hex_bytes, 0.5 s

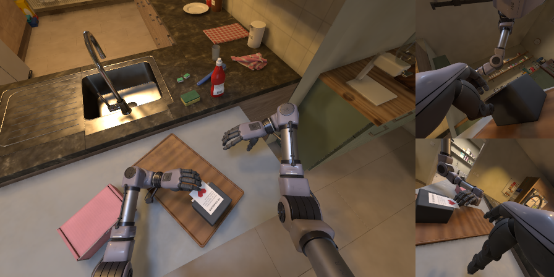R 125 617 340, -39 91 -13, -91 -40 -8, 96, tips 15 -12 123, 26 106 124, 5 106 126, -16 106 122, -39 98 105. L -49 673 184, 88 47 -10, -47 88 5, 31, tips 15 -23 124, 23 -70 125, 5 -70 125, -13 -71 122, -33 -71 109. Base. Head 0 58. Camera 1597, 0 85 53, 100 0 0

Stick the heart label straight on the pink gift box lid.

80080080080080080000080080080080080080080080080080080080080080080080E7F7817800800800BB97FF7DF8007FA83D7F880083180180783F80080C832800800800800800800
